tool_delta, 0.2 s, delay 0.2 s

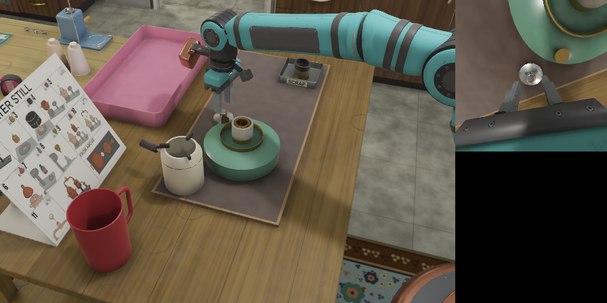R -19 779 1012, 0 100 0, -52 0 -85, 42. Base. Camera 857, -1 69 72, 100 1 0

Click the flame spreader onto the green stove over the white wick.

R501500530500500500500 B500500500
